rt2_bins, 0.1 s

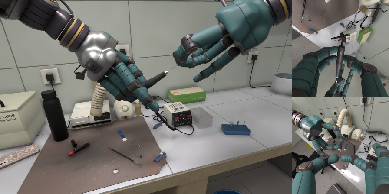R 691 -6 1104, 52 65 -56, 58 -75 -32, 6, tips 0 -21 208, 37 132 228, 0 13 210, -37 132 228. L 768 104 1029, 15 -72 -67, 90 -19 40, 20, tips 0 23 232, 37 -20 234, 0 -25 233, -37 -124 232. Camera 245 223 1198, 90 -23 -38, -26 -96 -4

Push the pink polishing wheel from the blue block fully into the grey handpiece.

0 129 129 127 128 128 128 255 128 128 128 128 128 128 128 128 128 128 128 128 128 128 128 128 128 128 249 128 128 128 128 128 128 128 128 128 128 128 128
